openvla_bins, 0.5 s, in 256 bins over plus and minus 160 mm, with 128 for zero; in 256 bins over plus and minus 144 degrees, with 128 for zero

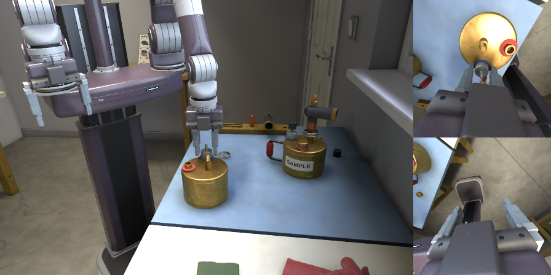R -329 -54 668, 5 91 42, -80 29 -52, 94. L 0 34 798, 5 90 43, -100 2 8, 38. Base. Camera 486, -5 -91 -42

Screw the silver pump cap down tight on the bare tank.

128 128 128 128 128 128 255 128 129 128 125 77 104 103 128 128 128
